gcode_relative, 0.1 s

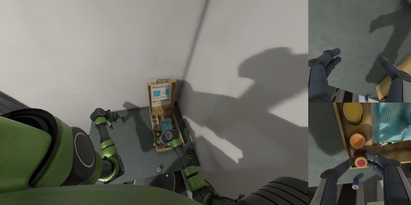R 324 16 100, 0 0 -100, 35 -94 0, 23, tips 0 -19 146, 12 21 146, -12 21 147. L 406 406 167, 0 0 -100, 73 -68 0, 89, tips 0 53 146, 12 -53 147, -12 -52 147. Base. Camera 103 17 1016, 56 12 -82, 22 -98 0

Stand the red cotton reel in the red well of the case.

T1 G91 G1 X0.0 Y0.0 Z0.0 A0.0 B0.0 C0.0 S29.5
T1 M100 (thumb) 0.0 -1.7 0.1
T1 M100 (index) 0.0 2.0 0.1
T1 M100 (middle) 0.0 1.5 0.1
T2 G91 G1 X0.0 Y0.0 Z0.0 A0.0 B0.0 C0.0 S89.4
